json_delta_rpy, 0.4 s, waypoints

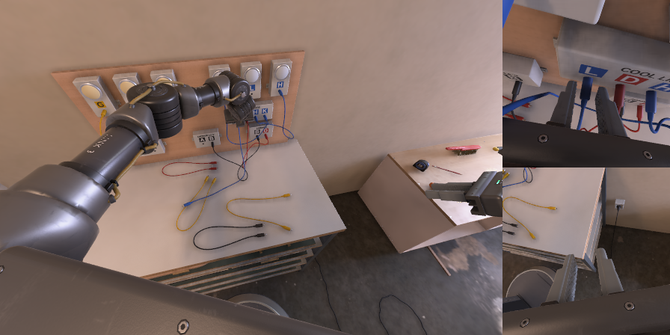R 486 -390 333, 44 48 -76, 74 -67 1, 25. L 792 225 235, 60 27 -76, 42 -91 1, 25. Base. Head 12 50. Camera 125 16 744, 63 14 -77, 21 -98 0

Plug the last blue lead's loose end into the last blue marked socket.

{"right": {"position": {"x": 0.4, "y": 0.0, "z": -0.3}}, "left": {"position": {"x": -86.7, "y": -38.7, "z": 36.2}, "rotation": {"roll": 0.1, "pitch": 1.1, "yaw": -22.1}}, "base": {"forward": 0.3, "left": 0.0, "turn_left": 0.0}}
